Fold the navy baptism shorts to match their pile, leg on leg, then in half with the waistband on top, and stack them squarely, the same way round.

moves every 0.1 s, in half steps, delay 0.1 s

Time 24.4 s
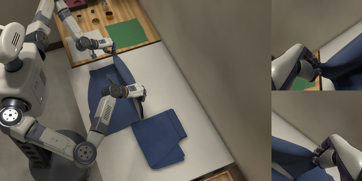C556 R498829463525596512587472541000t515537625i521551626m504552626r487547622l472549609e441796367 L459852560539590518418543463000t516468623i521452625m503454625r488453622l472451610e375773595

R431514469494500509500 L459508483504500492500
R431520469496498511500 L458510482504498492500
R431524469497498510500 L460514480504498492500
R431532469496500508500 L461518482506498491500
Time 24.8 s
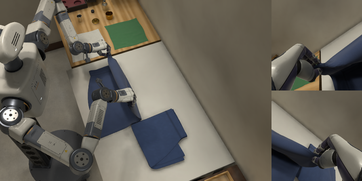C556 R484833456519598509588479543000t515537625i521551626m504552626r487547622l472549609e438797360 L451854557544588520421548463000t516468623i521452625m503454625r488453622l472451610e375774595

R433538471494498509500 L459520483506498491500
R435544471494498509500 L459524483504500489500
R441546472496498508500 L463526485504500489500
R443550475496500508500 L466530485504498492500
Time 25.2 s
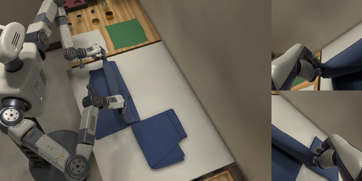C556 R470841450514599507589484544000t515537625i521551626m504552626r487547622l472549609e433800354 L443858553550583523424555465000t516468623i521452625m503454625r488453622l472451610e376780594

R449552479496500508500 L469530486504498492500
R454556480496498508500 L473530488506498491500
R461556482498498507500 L476530491506498491500
R465556484498500507500 L480530490504498492500
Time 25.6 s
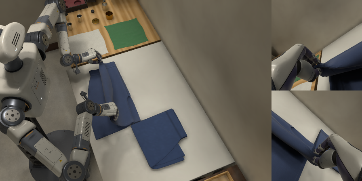C556 R460852446509600504589490545000t515537625i521551626m504551626r487547622l472549609e428805349 L438864551555579527429561466000t516468623i521452625m503454625r488453622l472451610e378789593

R472554486496500505500 L482530493504500492500
R476552488496500505500 L486530495504500492500
R483548491496498505500 L489528496502498493500
R487544493 L491524494502498496500
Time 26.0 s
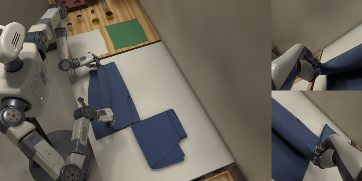C556 R454863443505600502589494545000t515537625i521551626m504551626r487547622l472549609e424810347 L435870549559575529432566467000t516468623i521452625m502454625r488453622l472451610e379798591

R491536494498500504500 L492520496502500496500
R493522498
R497508500 L498504501
hold
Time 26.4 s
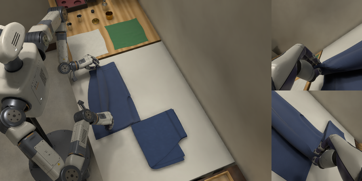C556 R453869442503600501589497545000t515537625i521551626m504551626r487547622l472549609e422812347 L433873549561574530434568468000t516468623i521452625m502454625r488453622l472451610e379802589

hold
L500500500
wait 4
R514488505 L508492504
R527476512 L515486506500498503500
R541464517502498499500 L523480510498498507500
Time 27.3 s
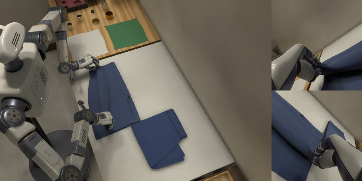C556 R453868443503600501589497545000t515537625i521551626m504551626r487547622l472549609e423812347 L434873549561574530434568468000t516468623i521452625m502454625r488453622l472451610e379802590

R546460520 L527478512498500507500
R553454523 L529474515498500507500
R555452526499500498500 L531474514496500508500
R561448527500500497500 L535474516496500508500
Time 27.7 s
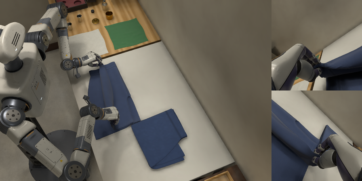C556 R462861447503600502589496546000t515537625i521551626m504551626r487547622l472549609e428808351 L439868551557577529431564466000t516468623i521452625m502454625r488453622l472451610e379796591

R561448527 L537474515496500508500
R563446527502500496500 L538472516498500507500
R562446528 L538472516496500505500
R561448527502500496500 L536476518496500505500
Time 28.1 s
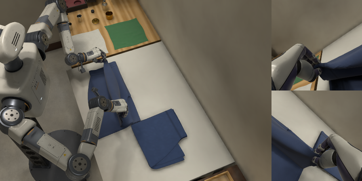C556 R475850452505600503589494546000t515537625i521551626m504551626r487547622l472549609e435801357 L446863554553581527428559465000t516468623i521452625m503454625r488453622l472451610e379788593

R559450525502500496500e522480529 L536478518498502507500
R555456523502500496500 L533480517498502507500
R551458521 L531480514496500505500
R545462519502500496500 L527484512496500505500
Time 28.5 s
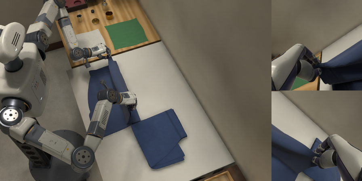C556 R487840458507600504589492546000t515537625i521551626m504551626r487547622l472549609e440797363 L453859558549583525425555464000t516468623i521452625m503454625r488453622l472451610e378782594

R535470516 L523488510
R520484510
R507494502 L504496502
hold
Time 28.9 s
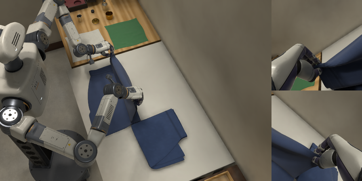C556 R494834461509600504588490546000t515537625i521551626m504551626r487547622l472549609e442793368 L458857560547585523423553463000t516468623i521452625m503454625r488453622l472451610e377779594

hold
hold
R500500500
hold
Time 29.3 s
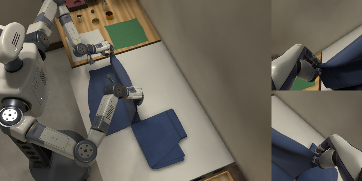C556 R494834461509599505588490546000t515537625i521551626m504551626r487547622l472549609e442793368 L458856560547585523423553463000t516468623i521452625m503454625r488453622l472451610e377779594

hold
hold
hold
hold
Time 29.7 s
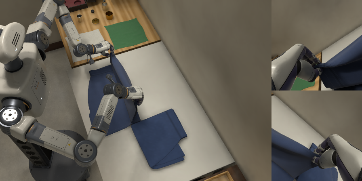C556 R494834461509599504588490546000t515537625i521551626m504551626r487547622l472549609e442793368 L458856560547585523424553463000t516468623i521452625m503454625r488453622l472451610e377779594

hold
R508492504 L505496504498500501500
R518482507502500499500 L509492506
R526474511502500496500 L516488508498502504500
R530470513502500496500 L519486508498502504500
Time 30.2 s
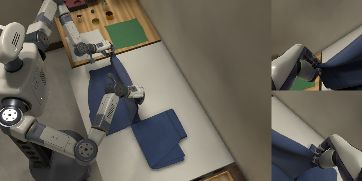C556 R496832462510599505588489546000t515537625i521551626m504551626r487547622l472549609e443792369 L459855560547585523423552463000t516468623i521452625m503454625r488453622l472451610e377779594

R531468514502500496500 L520484510498502504500
R533470513502500496500 L517484509498502504500
R528474511502500496500 L516486508498500504500
R522478509 L513488507
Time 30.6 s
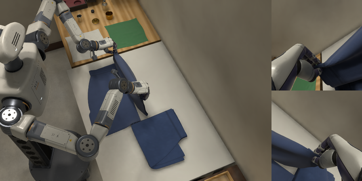C556 R503826465512599506588486545000t515537625i521551626m504551626r487547622l472549609e445789372 L463852562544587521421549463000t516468623i521452625m503454625r488453622l472451610e376776594

R514486505 L508494504498500501500
hold
hold
hold
